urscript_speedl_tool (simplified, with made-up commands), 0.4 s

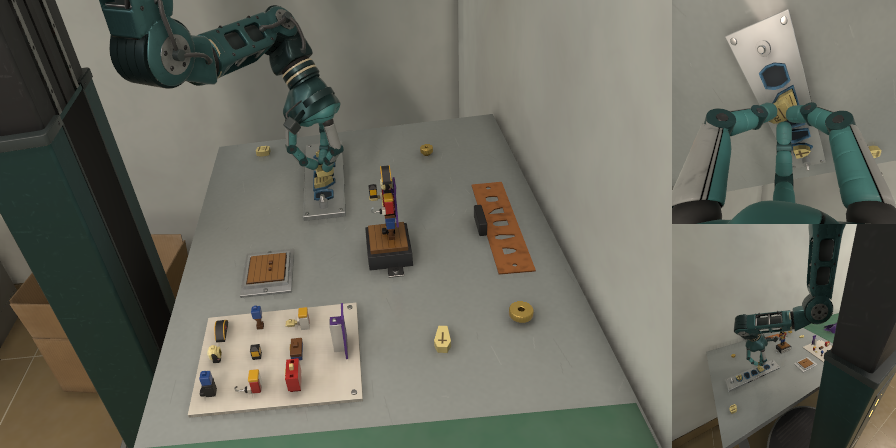R -100 561 983, 0 100 0, -67 0 74, 13, tips 0 -18 151, 10 6 149, -12 7 151. Base. Camera 622, -7 58 81, 99 12 0

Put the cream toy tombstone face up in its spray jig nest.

speedl(in_tool([-0.044, 0.056, 0.034, 0.01, 0.01, -0.14]), a=5)
rq_move(255)
set_thumb([0.000, 0.000, 0.000])
set_index([0.000, 0.000, 0.000])
set_middle([0.000, 0.000, 0.000])
set_base([0.000, 0.000, 0.000])
